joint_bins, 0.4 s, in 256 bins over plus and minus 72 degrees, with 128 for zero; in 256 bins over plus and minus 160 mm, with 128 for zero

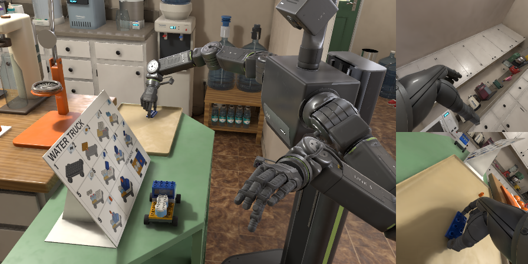R joints 84 70 -114 46 150 -73 -104, 464 -547 16, 0 1 -100, 45 89 1, 42, tips 13 0 104, 13 74 105, 5 36 61, -8 34 54, -18 33 49. L joints -35 62 55 139 1 -67 63, 420 517 338, 66 56 -50, -38 -32 -87, 81, tips 13 10 103, 18 -89 104, 3 -90 105, -11 -90 102, -24 -88 86. Torso joints 718. Base. Camera 596 888 690, -21 -86 -47, -98 22 4

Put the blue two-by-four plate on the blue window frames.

134 131 129 132 123 126 133 125 128 128 128 128 128 128 128 128 128 128 128 128 128 128 128 128 128 128 128 128 128 128 255 128 128 128 128 128 128 128 128 128 128 128 128 128 128 128 128 128 128 128
